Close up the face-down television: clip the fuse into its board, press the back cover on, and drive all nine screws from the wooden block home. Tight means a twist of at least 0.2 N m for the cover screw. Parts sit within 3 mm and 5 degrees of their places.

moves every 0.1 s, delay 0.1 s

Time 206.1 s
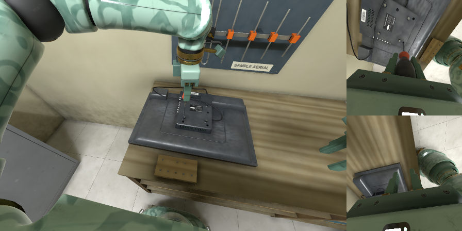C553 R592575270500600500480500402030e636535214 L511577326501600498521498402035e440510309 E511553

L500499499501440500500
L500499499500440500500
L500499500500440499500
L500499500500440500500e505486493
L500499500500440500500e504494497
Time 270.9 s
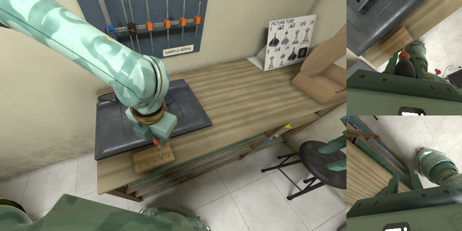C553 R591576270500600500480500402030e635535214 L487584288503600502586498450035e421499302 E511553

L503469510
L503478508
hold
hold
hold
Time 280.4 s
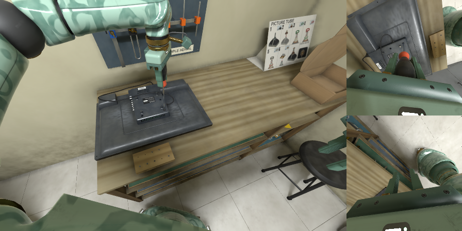C553 R591575271500600500480500402030e636535214 L489577344503600498495498400035e424520310 E511553

L500499500500439500500
L500499500500438500500
L500499500500439500500
L500499500500439500500
L500499500500439500500e507478493
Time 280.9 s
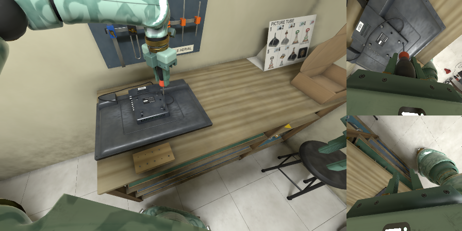C553 R591575271500600500480500402030e636535214 L489577344503600501587498450035e425511308 E511553

L499498500500438500500e509480494
L499498499500438500500e505490497
L499499499500439500500e502499500
L499500500500439500500e503499500
L499500499500439500500
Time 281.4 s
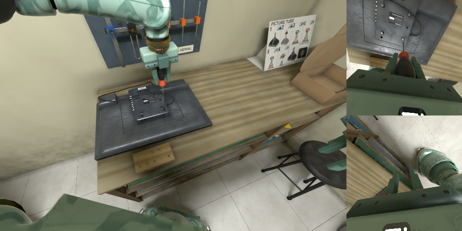C553 R592575271500600500480500402030e636535214 L489577344500600503583498556035e428506307 E511553

L500499499500439500500
L500499499500443500500
L499499499501463500500
L499500500501486500500
L499502500
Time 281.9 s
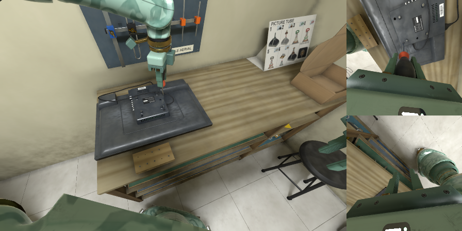C553 R591575271500600500480500402030e635535214 L489577344498600503521498598035e432499304 E511553

L500503500
L500501499500500500500
hold
hold
hold
L500502500
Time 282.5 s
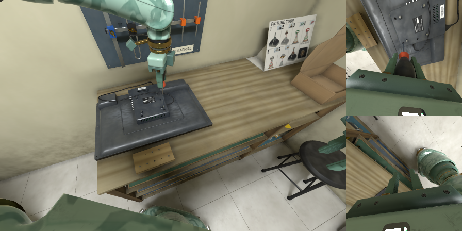C553 R591575271500600500480500402030e636535214 L489578344498600503521498598035e432500305 E511553

L500504500500504500500
L500505500500525500500
L500505501499547500500
L500505501499560500500
L500505500499563499500
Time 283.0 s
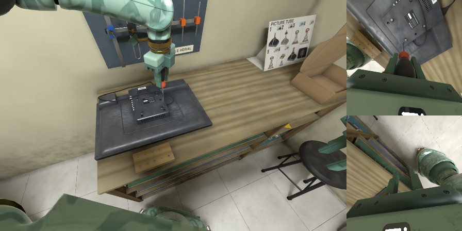C553 R591576271500600500480500402030e635535214 L489578345499600503569498573035e429505307 E511553

L500505500500563499500e487522506
L500505500500563499500e490521506
L500505500500563500500
L500505499500563500500
L500505499500563499500
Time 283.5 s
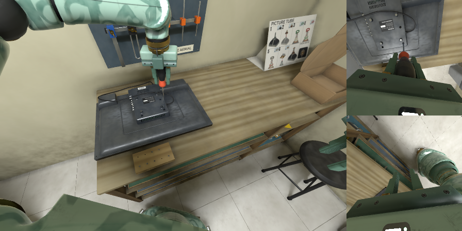C553 R591575270500600500480500402030e635535214 L489577344502600502596498471035e424515309 E511553

L500505499500564499500
L500505500499563500500
L500505500499563500500
L499505499500563500500
L499505499500563499500
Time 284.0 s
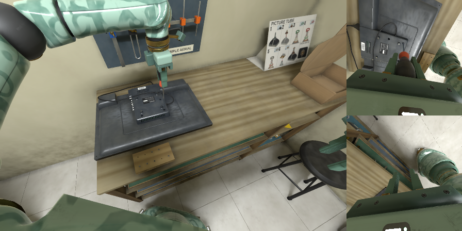C553 R591575270500600500480500402030e635535214 L489577344502600498516498401035e423525311 E511553

L499505499500563499500
L499505500500563500500
L499505500500563500500
L499505500499563500500
L499505500500564500500
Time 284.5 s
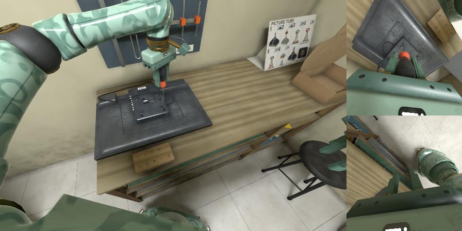C553 R591575270500600500480500402030e635535214 L489577344500600497419498442035e425533313 E511553

L499505499500563499500
L499505500499563499500
L499505500499563500500
L500505500499563500500
L500505500500563500500e504518498
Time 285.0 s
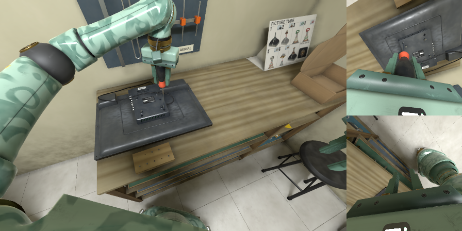C553 R591575270500600500480500402030e635535214 L489577344497600499412498547035e428542313 E511553

L499505500500563500500e501512498
L499504501500559499500e499508499
L499500501499538500500e498500500
L500496501500511500500
L499495499500479500500
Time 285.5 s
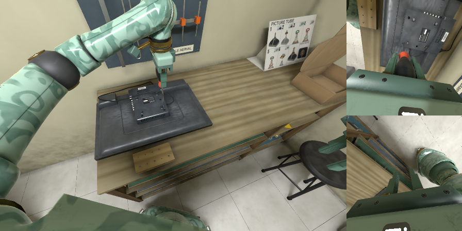C553 R591575270500600500480500402030e635535214 L489577344497600501468498595035e428543312 E511553

L499496498501454500500
L500498499500441500500
L500499500500439500500
L500499499500438500500
L500499498500439500500
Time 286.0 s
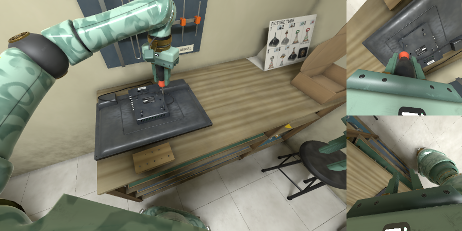C553 R591575270500600500480500402030e635535214 L489577344498600498403498526035e426533312 E511553

L500499498500439500500e498486499
L501499499500439500500
L501499499500439500500
L500499500500439500500
L500499500500438500500
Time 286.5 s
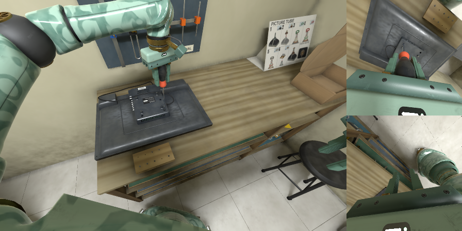C553 R591575271500600500480500402030e636535214 L489577344501600497433498425035e424525312 E511553

L501499500500439500500
L501499499500438500500
L500499499500438500500
L499499500500438500500
L500499500500439500500e502480495
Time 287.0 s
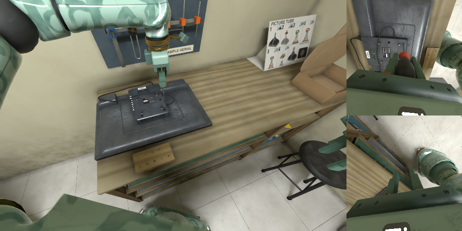C553 R591575271500600500480500402030e636535214 L489577344503600499537498407035e424517310 E511553

L500499500500439500500
L500498500500439500500
L500498500500439500500e507478493
L499499500500439500500e509482495
L499499500500438500500e504491497
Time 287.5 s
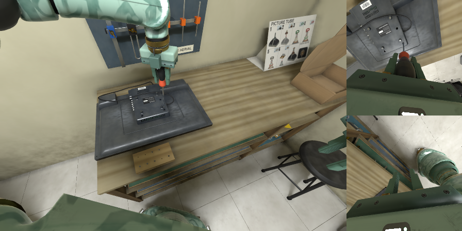C553 R592576271500600500480500402030e636535214 L489577345502600503600498492035e427506307 E511553

L499500500500438500500e503497499
L499499500500439500500e503499500
L499499499500439500500e506495499
L500499499500439500500
L500499499501442500500
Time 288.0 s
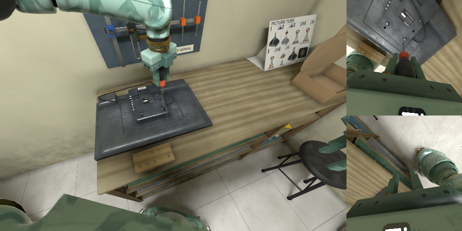C553 R591575271500600500480500402030e636535214 L489577344499600502551499586035e430503306 E511553

L500500499501463500500
hold
L499502499500498500500
L499502500
hold
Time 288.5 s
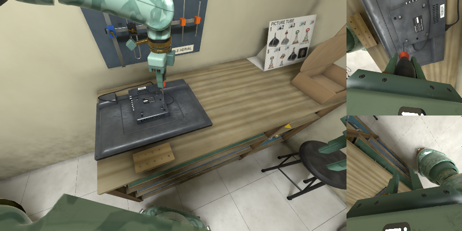C553 R591575271500600500480500402030e636535214 L489578344498600503521498598035e432501305 E511553

hold
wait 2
L500502500
L500504500500504500500
L500505500500525500500
L500505500500547500500
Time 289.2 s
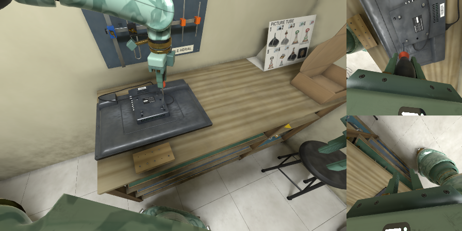C553 R591576271500600500480500402030e635535215 L489578345498600503533498594035e431502306 E511553

L500505500500560499500
L500505500500563499500
L500505500500563499500
L500505500500562500500
L500505500500563500500
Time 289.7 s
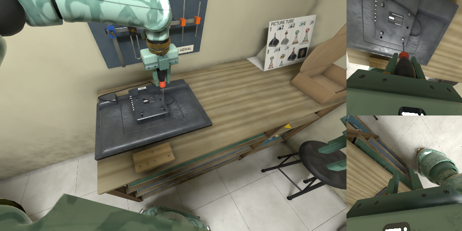C553 R591576271500600500480500402030e636535214 L489578345501600503599498515035e425513309 E511553

L500505500500563500500
L500505500499564499500
L500505499500564500500
L500505499500562499500
L499505499500563499500
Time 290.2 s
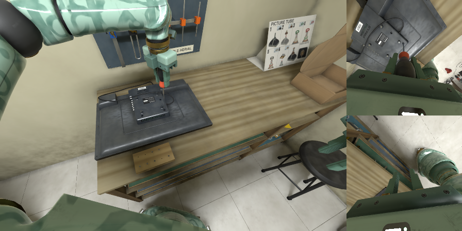C553 R591576271500600500480500402030e635535214 L489578344503600500557498418035e423523311 E511553

L499505500499563500500
L499505500500563500500
L500505499500563500500
L499505499500562499500
L499505500500562499500
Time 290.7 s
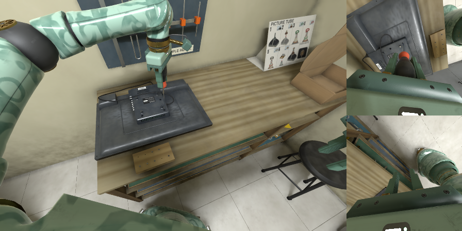C553 R591575271500600500480500402030e635535214 L489578344501600497451498413035e425532312 E511553

L499505500500563500500
L500505500500563500500
L499505500500563500500
L499505500499563499500
L499505500499563499500
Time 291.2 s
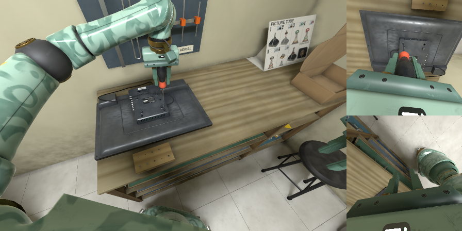C553 R591576271500600500480500402030e635535214 L489578344498600498400498504035e427540313 E511553

L499505500500564500500
L499505500500563500500e502514499
L499505501500563500500e500509499
L499504501499559500500e499505499
L499500501500538500500e499501500
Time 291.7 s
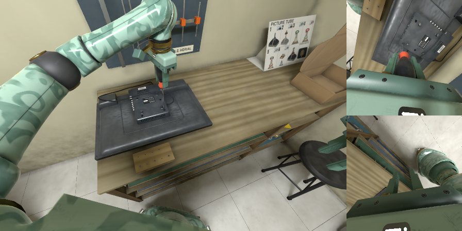C553 R591576271500600500480500402030e636535215 L489578345497600501458498591035e429545313 E511553

L499496500500512500500
L500495499500479500500
L500496498500454501500
L500498499500441501500
L500499499501439500500
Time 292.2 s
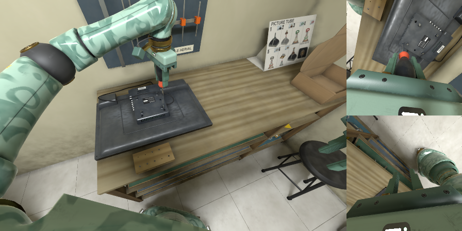C553 R591575271500600500480500402030e635535214 L489577344496600499425498566035e427538313 E511553

L500499499501438500500e496486499
L500499499500438500500
L500499499500438500500
L500499499500439500500
L500499499500439500500
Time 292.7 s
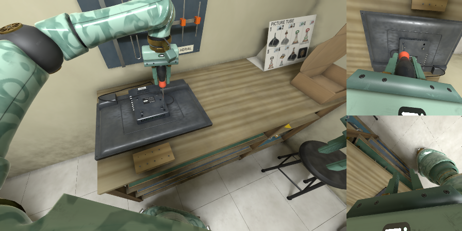C553 R591576271500600500480500402030e635535214 L489577344499600497408498461035e425530312 E511553

L501499499500439500500
L501499499500439500500
L501499500500438500500
L500499500500439500500
L500499500500439500500
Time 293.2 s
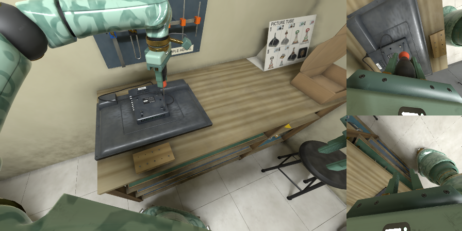C553 R591576271500600500480500402030e636535214 L489577344503600498494498400035e424521311 E511553

L500499500500439500500
L500499500500439500500
L500499500500439500500
L500499500500439500500
L500499500500438500500e508478493
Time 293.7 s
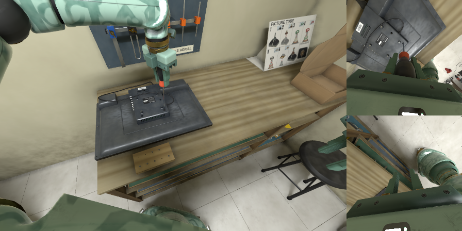C553 R592576271500600500480500402030e636535214 L489577344503600501587498450035e425512309 E511553

L499499500500439500500
L499498499500439500500e506485495
L499498499500438500500e505495499
L499499500500439500500e503497499
L499500500500438500500
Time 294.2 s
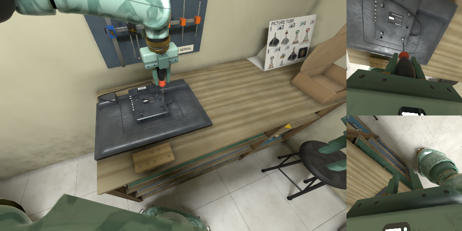C553 R591575270500600500480500402030e636535214 L489577344500600503583498556035e428505306 E511553

L499499499500439500500
L499499499500442500500
L500500499500464500500
L500501499500486500500
L499501500
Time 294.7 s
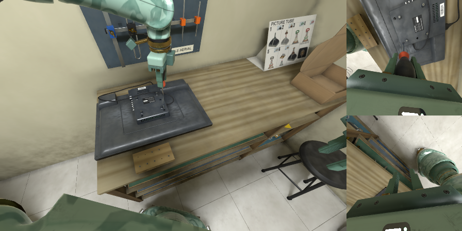C553 R591575271500600500480500402030e635535214 L489578344498600502521498598035e433500304 E511553

L499502500
hold
hold
L500502499
L500504499500504500500
L500505500500524500500
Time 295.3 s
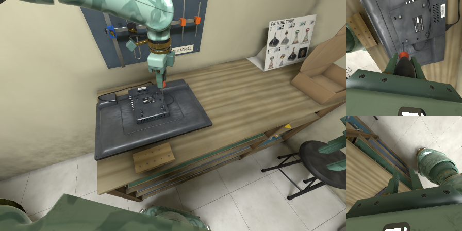C553 R591575271500600500480500402030e636535214 L489578344498600502521498598035e433500305 E511553

L500505500500547500500
L500505500500560500500
L500505500500562500500
L500505500499563500500
L500505500499563500500
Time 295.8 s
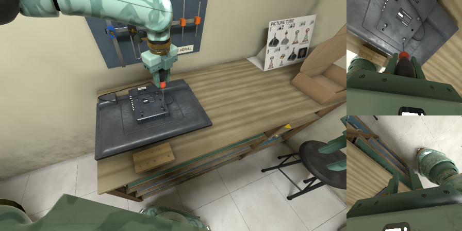C553 R591576271500600500480500402030e636535214 L489578344500600503588498547035e427509308 E511553

L500505500499563499500
L499505500500563499500
L499505500500563499500
L500505500500563500500e497520504
L500505499500563500500e500518504
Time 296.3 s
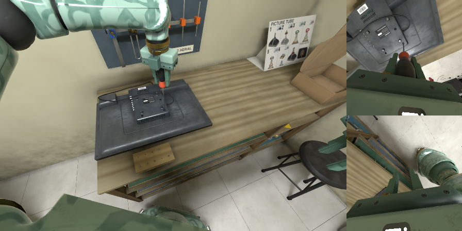C553 R591575271500600500480500402030e636535214 L489578344503600501581498442035e424520311 E511553

L500505499500562500500
L499505499500563499500
L499505500500562499500
L499505500500563500500
L499505500500563500500
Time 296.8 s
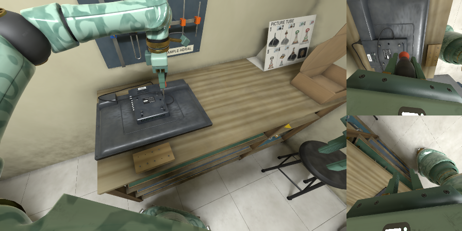C553 R592576271500600500480500402030e636535214 L489578344502600498485498401035e424528312 E511553

L499505500500564500500
L499505500500563499500
L499505500500563499500
L499505500500562500500
L499505500500563500500
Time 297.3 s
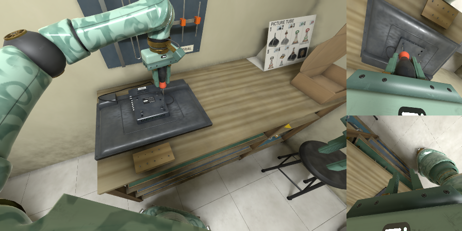C553 R591576271500600500480500402030e636535214 L489578344499600497405498470035e426537313 E511553

L499505500499563500500
L499505501499562500500
L499505501500563500500
L499505501500563499500e501516499
L499504501500559499500e500510499
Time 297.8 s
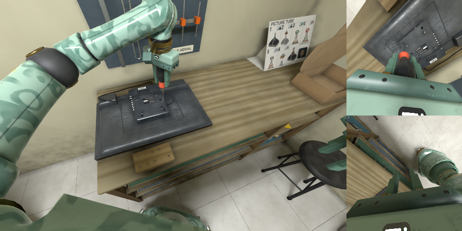C553 R591576271500600500480500402030e635535214 L489578345497600500431498572035e428544313 E511553

L500500500500538500500
L500496500500512500500
L499496499500479500500
L499496499500454500500
L500498499500442500500
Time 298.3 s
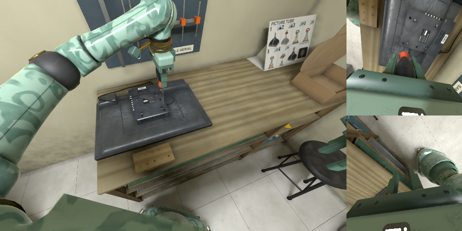C553 R591576271500600500480500402030e635535214 L489578344497600500448498585035e427541313 E511553

L500499499500439500500
L500499499500439500500
L500499499500439500500e497487500
L500499499500439501500
L500500499500439501500
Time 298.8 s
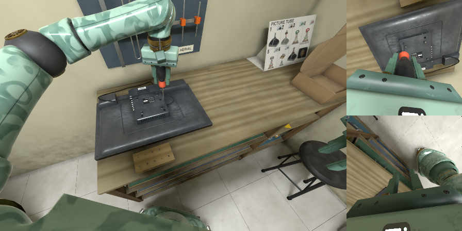C553 R591575270500600500480500402030e636535214 L489577344499600497400498492035e426532313 E511553

L501498499501439500500
L501498499500439500500
L500499499500439500500
L500499500500438500500
L500499500500439500500
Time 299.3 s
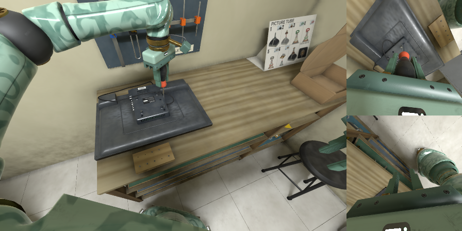C553 R591575270500600500480500402030e635535214 L489577344501600497462498407035e424523311 E511553

L500499500500439500500
L500499500500439500500
L500499500500438500500
L500499500500439500500
L500499499500439500500
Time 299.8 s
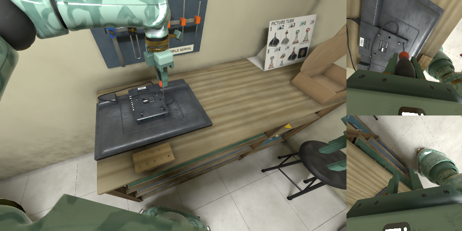C553 R591575270500600500480500402030e636535214 L489577344503600500566498425035e424514309 E511553

L500499500500439500500
L500499500500439500500e510478494
L499499500500439500500e508481494
L499498499500438500500e507487496
L499499499500439500500e504498500
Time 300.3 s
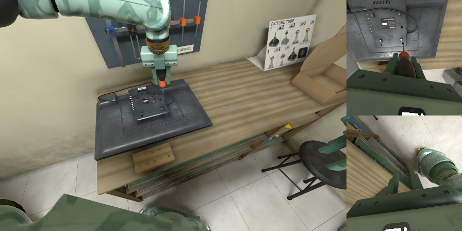C553 R591575271500600500480500402030e635535214 L489577345501600503597498526035e428505307 E511553

L499499500500439500500
L499500499500439500500
L499499499501443500500
L500499499501464500500
L500500500500486500500
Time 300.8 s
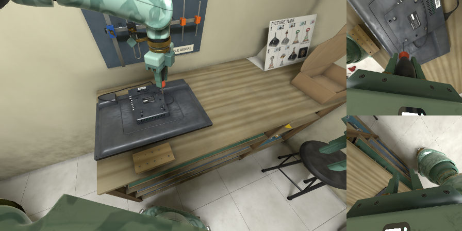C553 R591575270500600500480500402030e635535214 L489577344498600503526498597035e432500305 E511553

L499502500
L499503499
hold
hold
L500502500
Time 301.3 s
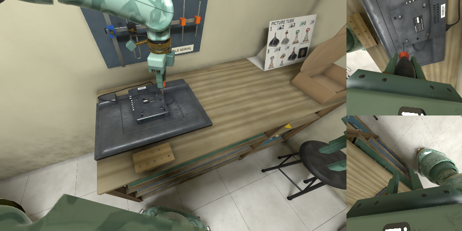C553 R591575270500600500480500402030e636535214 L489578344498600503521498598035e432500305 E511553

L500504500500504500500
L500505500500525500500
L500505500500547500500
L500505500500560500500
L500505500499563499500
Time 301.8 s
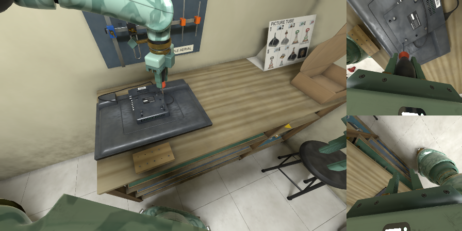C553 R591575270500600500480500402030e635535214 L489578344499600503560498580035e429505307 E511553

L500505500499563499500
L500505500500563499500
L500505500500563500500
L500505500500563500500
L500505500500563500500
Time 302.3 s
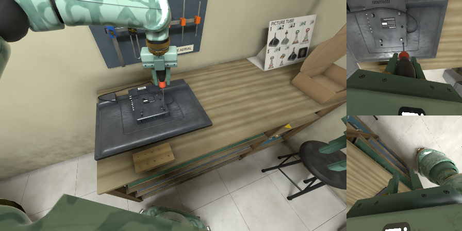C553 R591575270500600500480500402030e636535214 L489578344502600502598498482035e424516310 E511553

L499505499500564499500
L499505500500562499500
L499505500500563500500
L500505500500563500500
L500505499500562500500
